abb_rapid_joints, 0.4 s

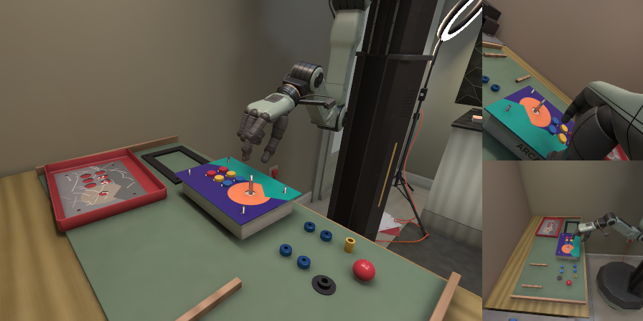R joints -39 -4 131 -10 -69 8, 483 300 913, 34 15 -93, 81 46 37, 35, tips 19 19 149, 20 93 150, 8 53 90, -13 48 80. Torso joints 603. Base. Camera 687 861 1166, -26 -87 -41, -96 27 3
MoveAbsJ [-39.2,-4.4,130.9,-10.5,-68.7,7.6], vmax, fine, tool0;
g_MoveTo 34.6;
Set_thumb [19.0,19.2,148.5];
Set_index [19.6,93.4,149.5];
Set_middle [8.2,52.5,89.5];
Set_ring [-13.2,48.1,79.8];
Set_torso [603.3];
Set_base [0.0,0.0,0.0];

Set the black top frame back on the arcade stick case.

MoveAbsJ [-38.5,-0.1,132.5,-8.7,-78.2,5.7], vmax, fine, tool0;
g_MoveTo 34.8;
Set_thumb [19.2,19.4,148.6];
Set_index [19.6,93.0,149.5];
Set_middle [8.2,52.5,89.6];
Set_ring [-13.2,48.1,79.9];
Set_base [-0.2,0.0,0.0];
